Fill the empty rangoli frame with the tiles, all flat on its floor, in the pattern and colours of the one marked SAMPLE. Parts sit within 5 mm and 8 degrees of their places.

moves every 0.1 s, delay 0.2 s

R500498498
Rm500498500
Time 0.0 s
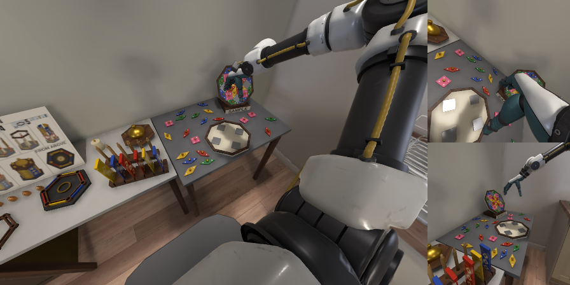C550 R526591403500600500444500583096t515488623i521606624m504606625r487607622l472604602e573507318

Ri498500500m500481499r500489501l500498501
Ri496500500m500456485r500458494l502476507
Ri495500500m502445462r502437467l506446496
Rm502460457r503450448l507440468
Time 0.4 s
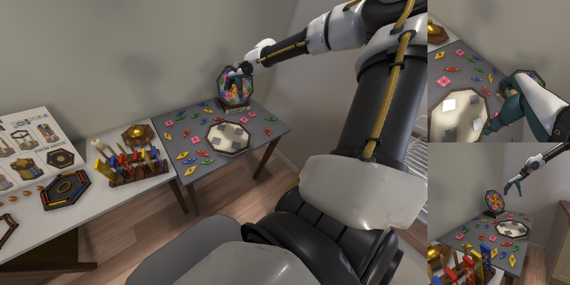C550 R526591403500600500444500583091t515488623i519605624m504583622r487589622l472597606e572507318

Ri498500500m502483470l505462455
Rl501489465
Rm500499494l500500486
Rm500500495r500501495l500501494
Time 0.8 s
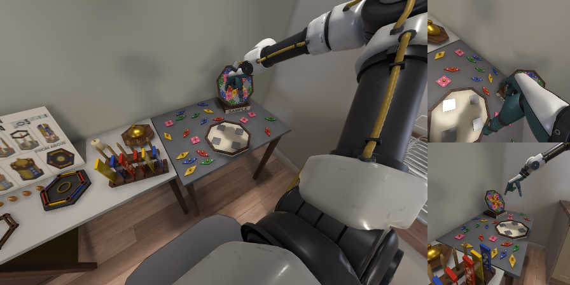C550 R526591403500600500444500583071t515488623i516605624m506544579r490539571l479538566e572507318

R500499497
R502499496r500500498
R505501495500499500500r500500499
R509502493499498500500
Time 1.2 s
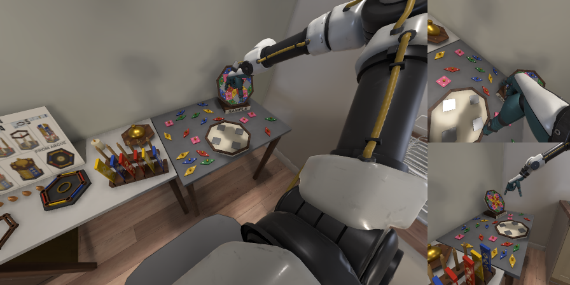C550 R527592403500600500444500583072t515488623i515606624m506544574r490540567l478539560e573508318

R513505491499498499500
R515506490499497499500
R517509488498496499500
R517511487498495500500
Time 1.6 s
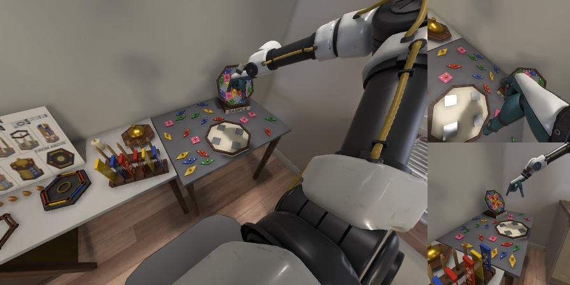C550 R532594400501600498441502581072t515488623i515606624m506544574r490540566l478539560e580512316

R515514484498494500500
R513515483499493500500
R510516483499493500500
R506518483499492500500
